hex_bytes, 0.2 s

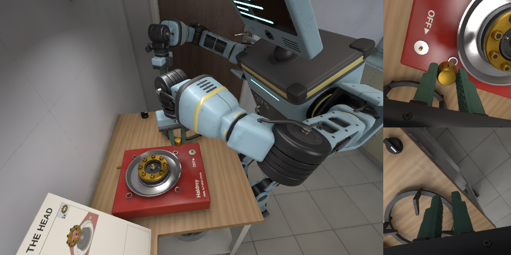R -137 397 803, 0 100 1, 38 -1 92, 14. L -54 428 413, 0 100 1, -97 1 -25, 27. Base. Camera 1415, -1 67 75, 100 2 0

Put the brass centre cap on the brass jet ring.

800800800800800800DF1900A077A47FA8154D9FD6800800800
